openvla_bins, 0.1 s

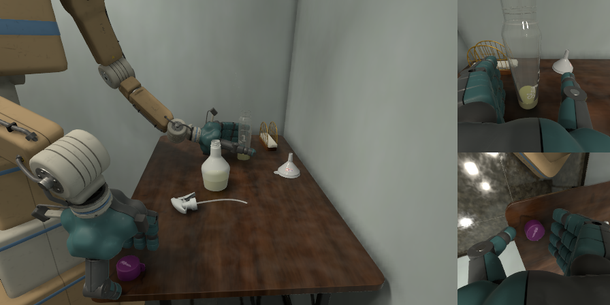R -210 218 544, 1 77 64, 11 -64 76, 76, tips 0 -53 180, 43 49 183, 14 49 183, -14 49 183, -43 49 183. L 62 -33 1066, 97 18 16, 8 39 -92, 138, tips 0 78 188, 43 -86 187, 14 -86 187, -14 -86 187, -43 -86 187. Camera 459, 2 -92 -40

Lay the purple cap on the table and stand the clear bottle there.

128 128 128 128 128 128 99 128 128 128 128 128 128 128 128 128 128 128 128 128 128 128 128 128 128 128 128 128 255 128 129 127 128 128 128 128 128 128 128 127 127 128 128 128
